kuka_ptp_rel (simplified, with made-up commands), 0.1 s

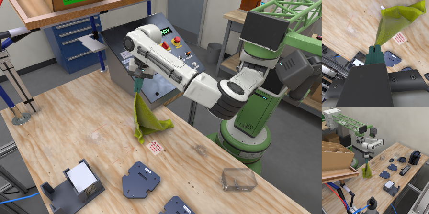R joints -16 103 72 92 -95 -97 51, 755 -281 1197, 19 -14 -97, -75 62 -23, 2. Torso joints 428. Camera 1117 239 1701, -50 -52 -70, -73 69 1

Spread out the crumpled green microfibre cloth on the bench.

PTP_REL {A1 1.39, A2 -1.46, A3 1.66, A4 -2.02, A5 2.26, A6 2.11, A7 0.94}
GRIP(0.1)
